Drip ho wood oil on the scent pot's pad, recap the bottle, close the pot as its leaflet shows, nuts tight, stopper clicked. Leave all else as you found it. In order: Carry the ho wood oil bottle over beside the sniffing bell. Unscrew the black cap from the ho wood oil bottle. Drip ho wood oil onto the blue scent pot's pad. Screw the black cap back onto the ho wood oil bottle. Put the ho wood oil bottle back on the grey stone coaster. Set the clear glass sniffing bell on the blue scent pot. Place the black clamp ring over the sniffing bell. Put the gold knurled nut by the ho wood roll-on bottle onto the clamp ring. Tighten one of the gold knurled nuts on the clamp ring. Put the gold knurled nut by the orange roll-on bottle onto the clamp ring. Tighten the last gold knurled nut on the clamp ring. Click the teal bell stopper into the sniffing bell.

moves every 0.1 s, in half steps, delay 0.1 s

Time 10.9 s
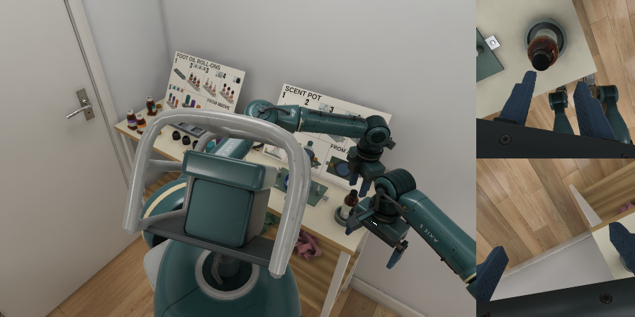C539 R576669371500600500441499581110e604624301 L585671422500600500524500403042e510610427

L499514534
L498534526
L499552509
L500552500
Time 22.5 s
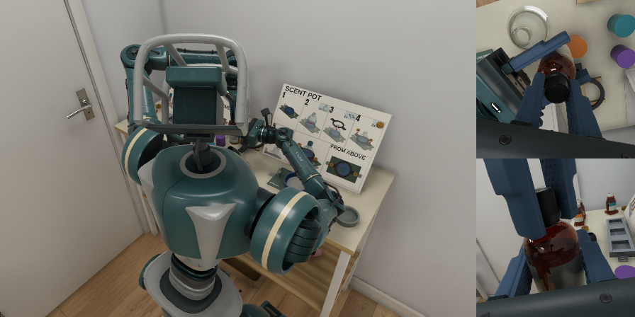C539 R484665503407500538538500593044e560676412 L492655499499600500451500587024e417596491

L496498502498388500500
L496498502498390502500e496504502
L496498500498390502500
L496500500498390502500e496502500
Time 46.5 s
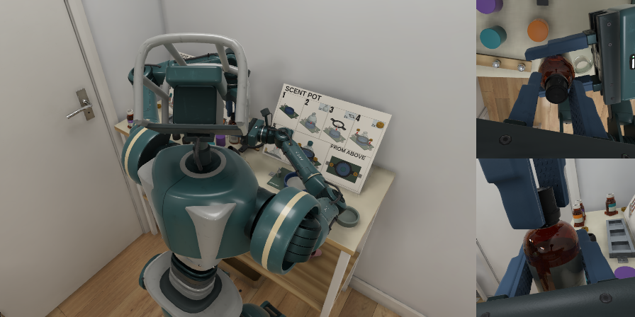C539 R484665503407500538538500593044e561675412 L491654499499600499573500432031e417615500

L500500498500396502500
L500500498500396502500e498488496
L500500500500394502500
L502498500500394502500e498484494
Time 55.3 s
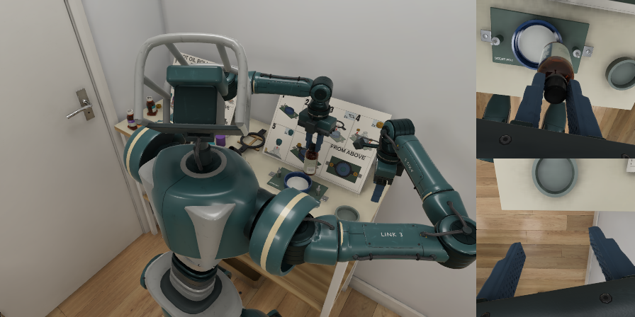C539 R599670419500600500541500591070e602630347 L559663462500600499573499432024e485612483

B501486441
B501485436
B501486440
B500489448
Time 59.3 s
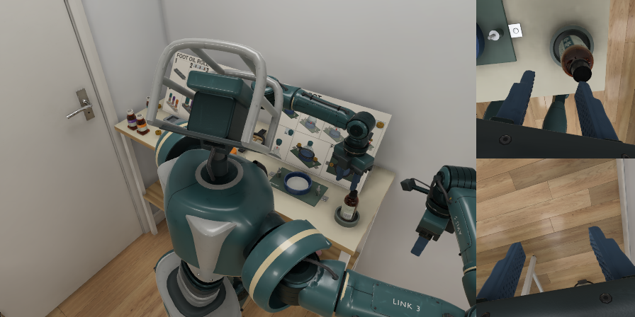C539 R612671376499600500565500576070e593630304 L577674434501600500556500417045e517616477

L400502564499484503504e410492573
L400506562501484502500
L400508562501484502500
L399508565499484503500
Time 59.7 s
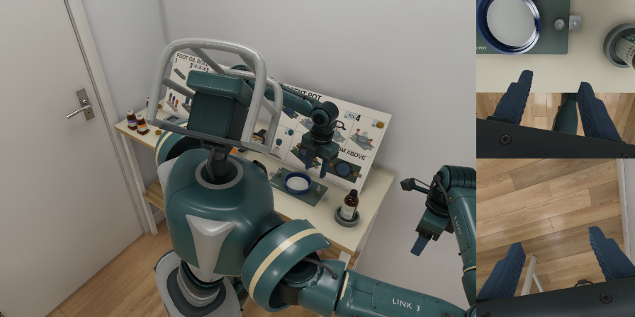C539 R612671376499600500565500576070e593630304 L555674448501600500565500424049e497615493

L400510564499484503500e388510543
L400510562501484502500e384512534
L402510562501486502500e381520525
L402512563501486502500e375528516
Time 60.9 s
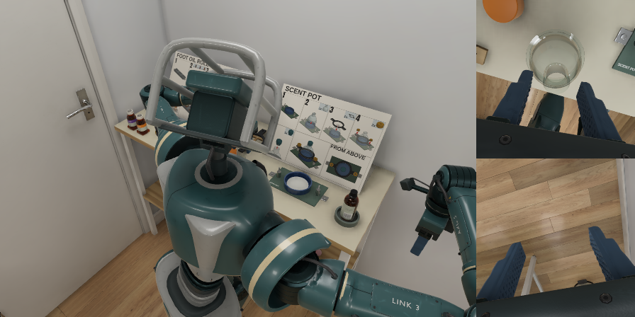C539 R611670376499600500565500576070e593630304 L498681487501600499586499448049e423632498

hold
hold
hold
L497524493
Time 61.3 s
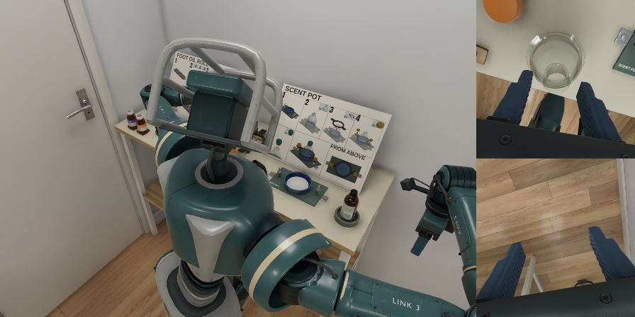C539 R611670376500600500565500576070e593630304 L498681487500600500586500448049e423632499

L495546482
L497546486
L498538494
L499528498
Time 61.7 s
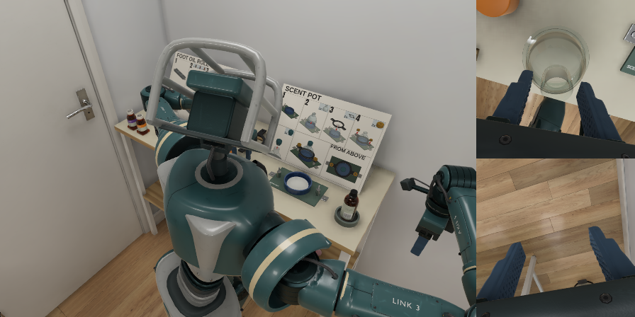C539 R611670376500600500565500576070e593630304 L498689484500600500586500448049e423633498

L500518500
hold
hold
L500500500500500500475
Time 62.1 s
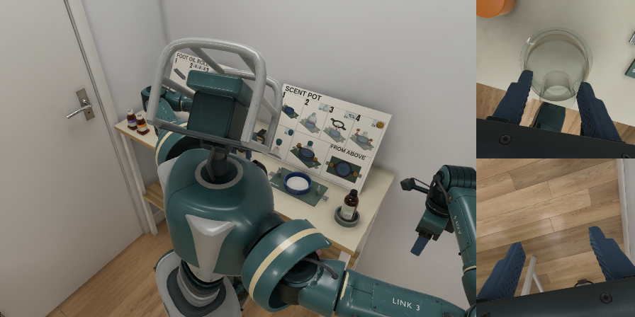C539 R611670376500600500565500576070e593630304 L498693484500600499586500448049e423634498

hold
hold
hold
hold
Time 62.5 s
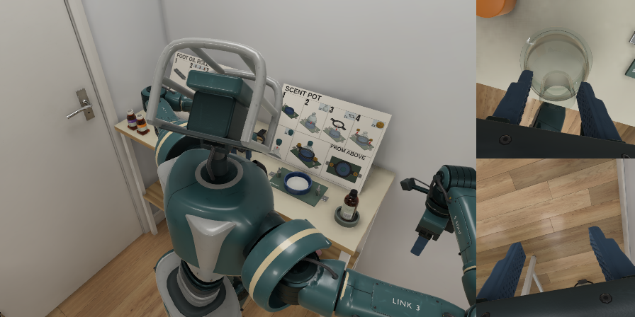C539 R611670376500600500565500576070e593630304 L498693484500600499586500448049e423634498

hold
hold
hold
hold
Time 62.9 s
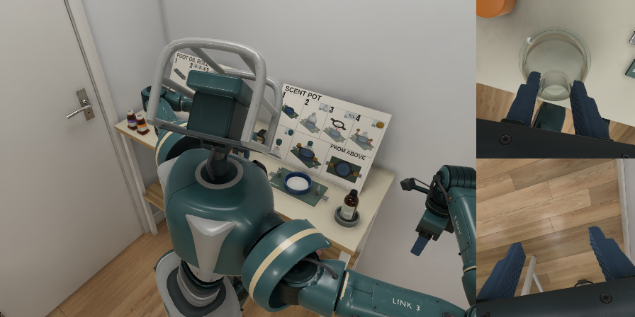C539 R611670376499600500565500576070e593630304 L498693484500600500586500448034e423634498

hold
L506464500
L514426497
L535412491
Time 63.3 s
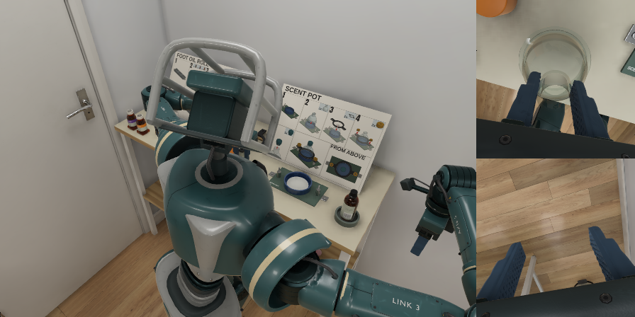C539 R611670376500600500565500576070e593630304 L499687484500600500586499448033e423633499

L558418484
L582438479e593446529
L596460476
L603480473
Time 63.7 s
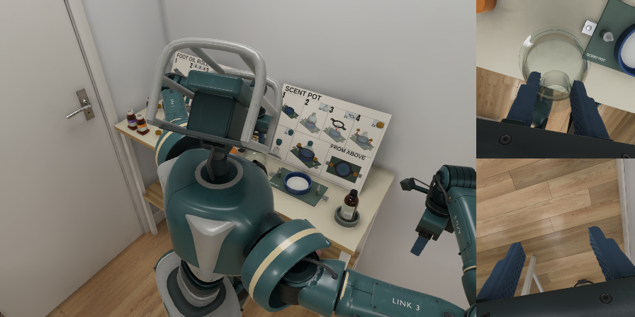C539 R611670376500600500565500576070e593630304 L513671480500600500586500448033e438625504

L606496470
L606510470
L605520472e609482488
L596532476
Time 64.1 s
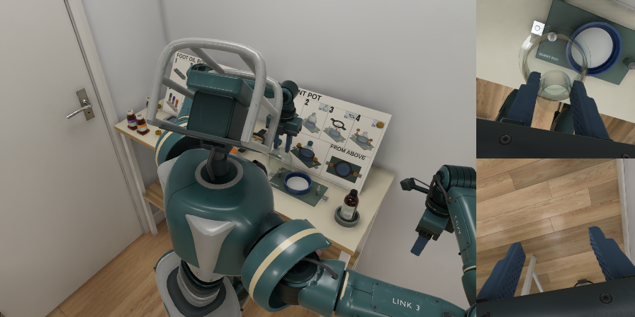C539 R611670376500600500565500576070e593630304 L536671473500600499586500448033e464618505

L580536480
L545526489
L512508498
hold
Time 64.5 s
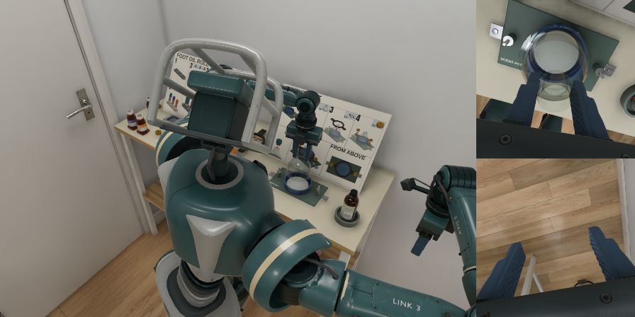C539 R612671376499600500565500576070e593630304 L550677469500600500585500448033e481617501

L498500501
hold
hold
hold
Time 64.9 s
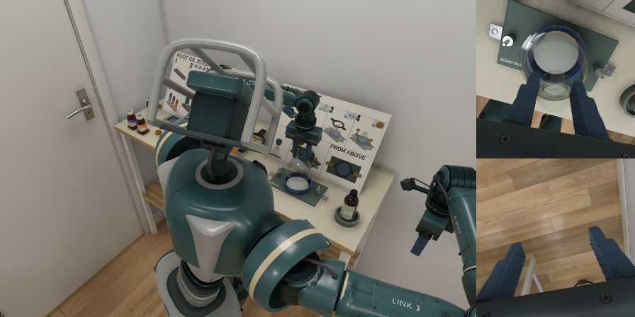C539 R612670376499600500565500576070e593630304 L550677469500600500586499448033e481618502

L500502500
hold
hold
hold
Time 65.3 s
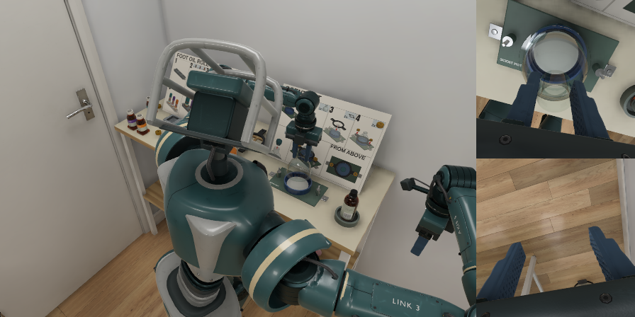C539 R612670376499600500565500576070e593630304 L550677469500600499586499448033e481618502

L500514496
L500530494
L500534496
L501530497
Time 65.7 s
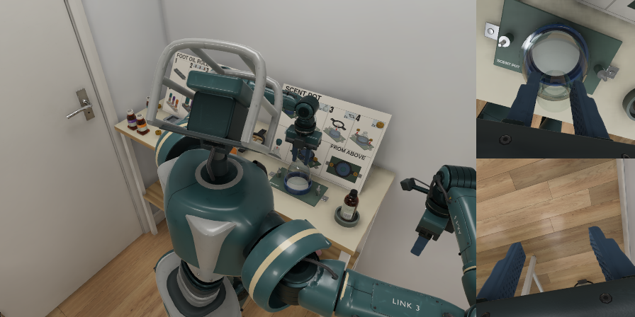C539 R612671376499600500565500576070e593630304 L550682468500600500585500448033e482619502

L499524498
L498520501
L500512500
L500508500501500502500
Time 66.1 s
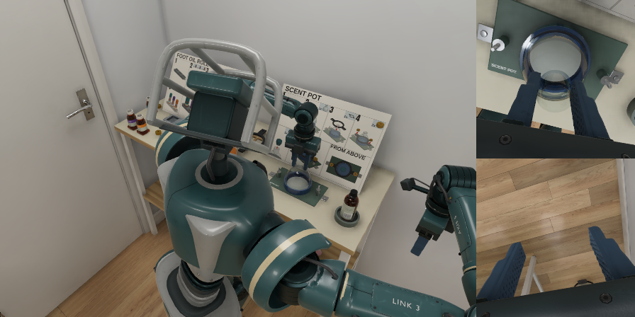C539 R611670376499600500565500576070e593630304 L550687467501600499585499448033e482622502

L500504500
hold
hold
L500500500
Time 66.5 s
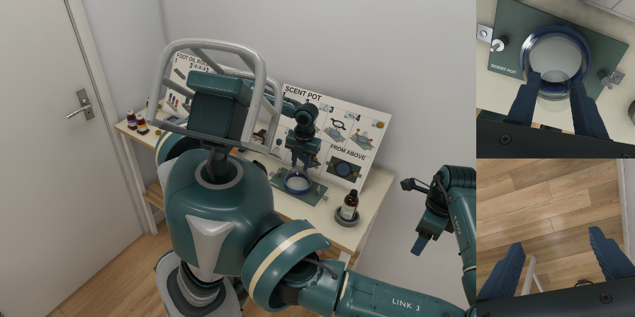C539 R611670376500600500565500576070e593630304 L550687467500600500585500448033e483622502

hold
hold
hold
L500500500500500500517
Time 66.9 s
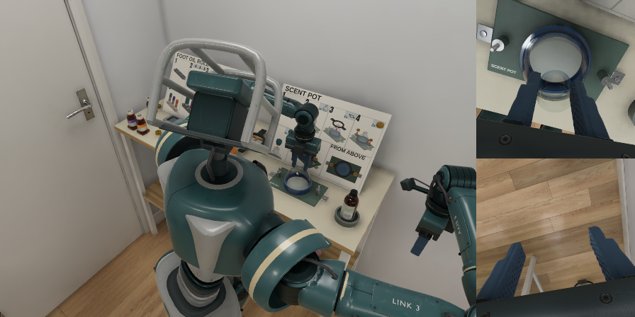C539 R611671376499600500565500576070e593630304 L550687467500600500585500448033e483622502

hold
hold
hold
R492500518500490500492 L501486502
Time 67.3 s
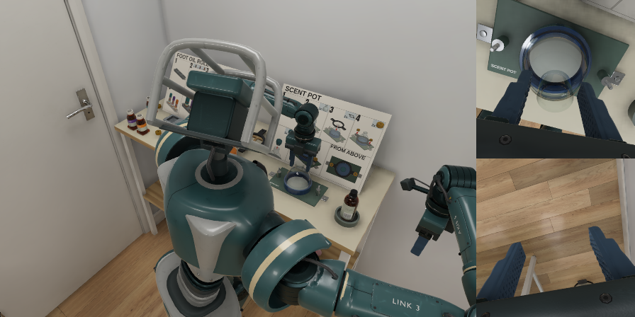C539 R611670376499600500565500576070e593630304 L550687467500600500585500448050e483622502

R473500562500466500500 L499452503
R455502599500444500485 L489428515
R451502611500438500500 L469428546
R451502611500438500492 L451446573e426486514
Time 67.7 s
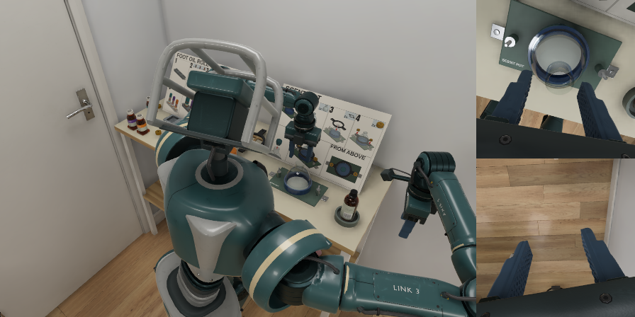C539 R605671391499600500539500592054e597630315 L548676470500600500585500448050e480619502

R450502609502438499500 L439472586e413498514
R450504609502440499496 L436494591500500500500e417516513
R451506611501440502500 L440504588e424520508
R451506611501438502500 L451506568e443514503
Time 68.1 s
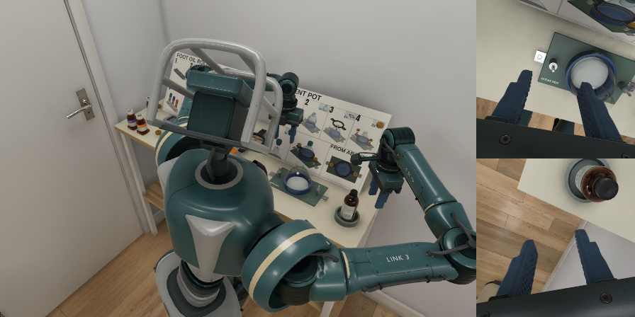C539 R594671416500600500492500600042e599629339 L535670490500600499586499448050e463619505

R451508611502438499500 L476502533
R453510606502440499500 L495500508
R456512598502444499500
R464510580502456499500
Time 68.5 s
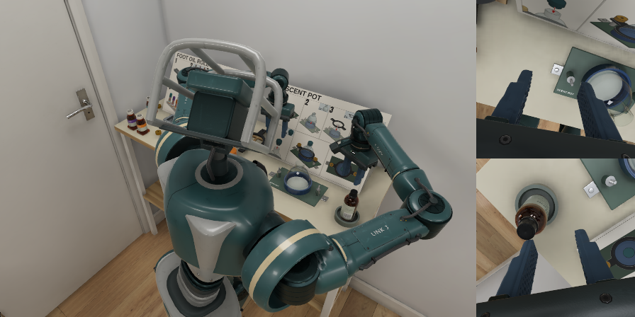C539 R583673441499600500448500585042e593629364 L531671497500600500586500448050e455621506

R482506541502476499500
hold
R504500499
hold
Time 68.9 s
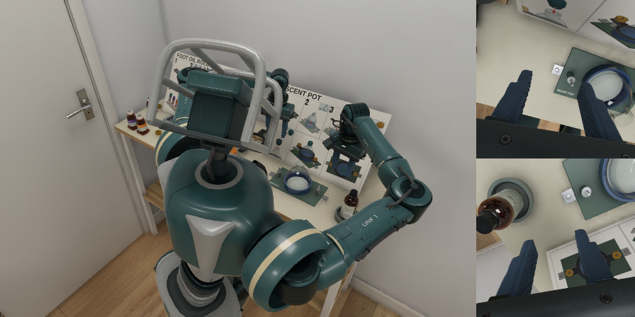C539 R580674448500600500435500576042e588629374 L531671497500600500586500448050e455621506

hold
B499503501
B498507503
B498511504
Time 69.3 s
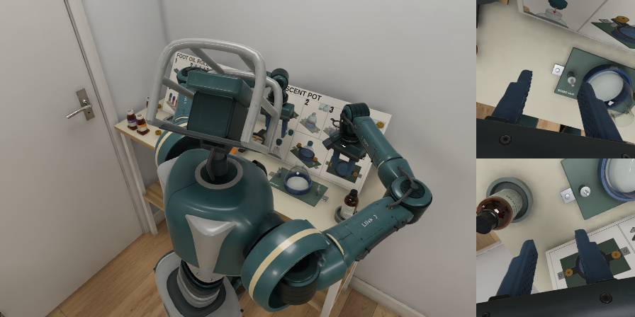C539 R579674449500600501435499576042e588629375 L530671497500600500586500448050e455621506

B497515506
B496518507
B495521508
B494524509
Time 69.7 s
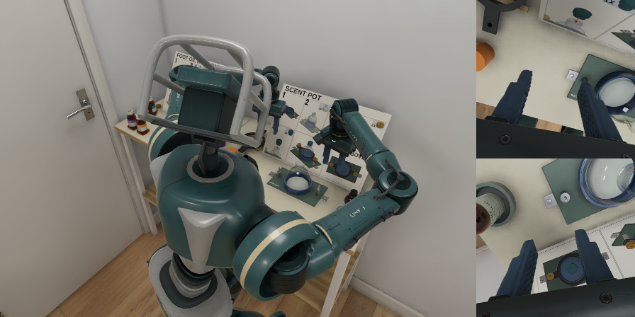C539 R572674456500600501433499575042e583629381 L522671503500600500587500450050e448621510

B494527511
B493530512
B493533513
B492534513
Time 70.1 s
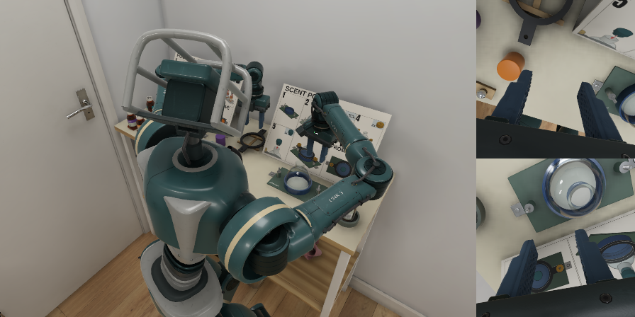C539 R560674468500600501431499572042e574629392 L508671513500600500588500453050e434621517

B492535513
B491536514
B491537515
B491537515
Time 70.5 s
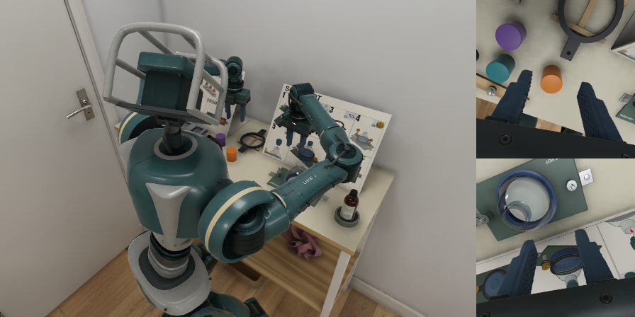C539 R544674483500600500428499569042e561629407 L490671525500600500590500457050e416621526

B492537514
B492537514
B492535514
B492533513
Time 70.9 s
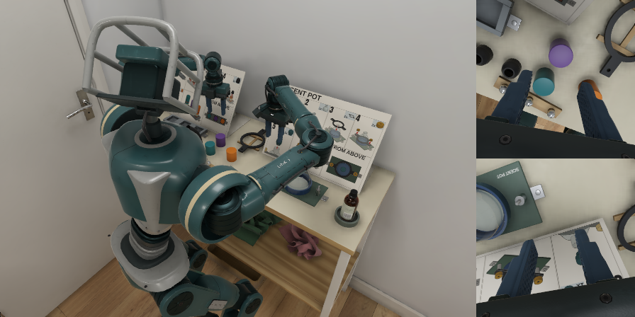C539 R526674497500600500425500566042e547629423 L471671538500600500592500461050e397621535

B492532512
B493530512
L500500500 B494527511
B495524509
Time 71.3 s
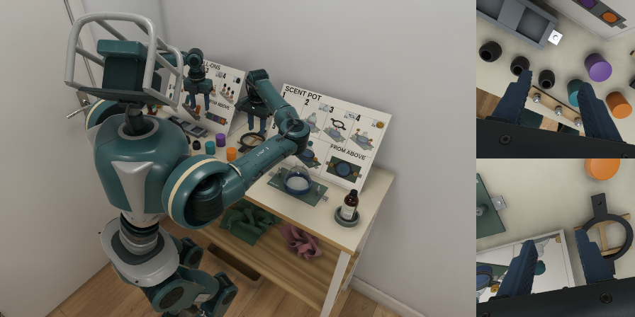C539 R511674508500600500422500563042e534629435 L454671547500600500594500465050e380621541

B495521508
B496518507
B497514506
B497510504
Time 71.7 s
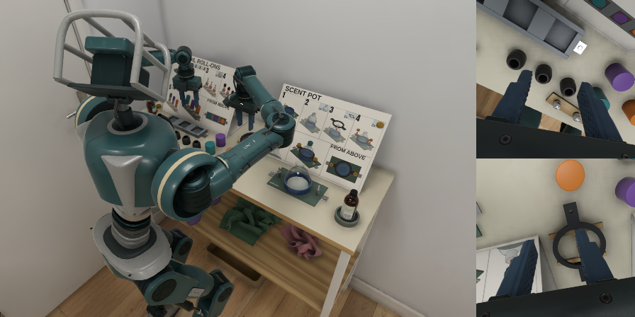C539 R501674515500600500421500561042e525629443 L443671552500600500594500467050e368621545

B498506503
B499503501
hold
hold
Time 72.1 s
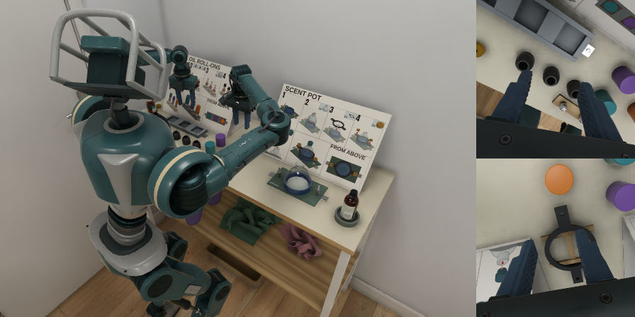C539 R498674517500600500420500561042e522629446 L440671553500600500595500468050e364621546

hold
hold
E499500
E484500
